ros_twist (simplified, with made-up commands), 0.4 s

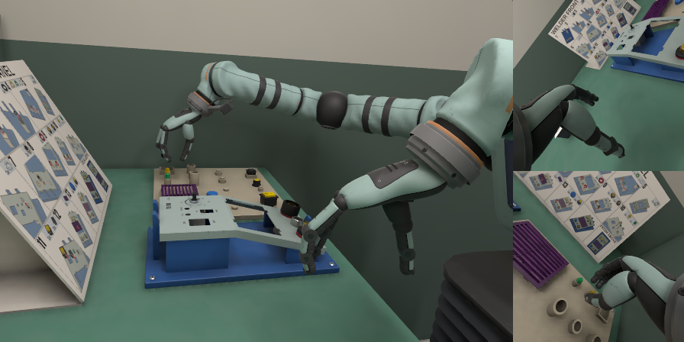R 717 -396 62, 2 1 -100, 99 15 2, 18, tips 12 24 104, 20 55 105, 5 54 105. L 504 132 104, 0 0 -100, -99 15 0, 81, tips 13 10 103, 17 -88 105, 3 -88 105. Base. Camera 661 447 294, -15 -94 -29, -99 13 7

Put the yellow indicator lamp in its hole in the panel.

right_twist: {linear: {x: 0.040, y: -0.046, z: -0.002}, angular: {x: 0.01, y: 0.05, z: -0.06}}
right_gripper: {position: 0.018}
right_thumb: {thumb_x: 0.000, thumb_y: 0.000, thumb_z: 0.000}
right_index: {index_x: 0.000, index_y: 0.000, index_z: 0.000}
right_middle: {middle_x: 0.000, middle_y: 0.000, middle_z: 0.000}
left_twist: {linear: {x: 0.000, y: 0.000, z: 0.000}, angular: {x: 0.00, y: 0.00, z: 0.00}}
left_gripper: {position: 0.081}
left_thumb: {thumb_x: 0.000, thumb_y: 0.000, thumb_z: 0.000}
left_index: {index_x: 0.000, index_y: 0.000, index_z: 0.000}
left_middle: {middle_x: 0.000, middle_y: 0.000, middle_z: 0.000}
cmd_vel: {linear: {x: 0.000, y: 0.000}, angular: {z: 0.000}}
